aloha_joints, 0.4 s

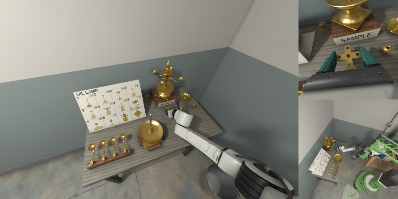R joints 28 49 -101 60 5 -18 -120, 1019 146 62, 71 36 -60, 45 -89 0, 73. Torso joints 529. Base. Head 10 47. Camera 521 209 690, 67 12 -73, 18 -98 0
[0.490, 0.851, -1.755, 1.045, 0.088, -0.309, -2.097, 0.77, 0.529, 0.000, 0.000, 0.000, 0.182, 0.825]

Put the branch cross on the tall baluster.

[0.680, 0.921, -1.868, 1.528, 0.102, -0.628, -2.084, 0.67, 0.529, 0.000, 0.000, 0.000, 0.182, 0.825]
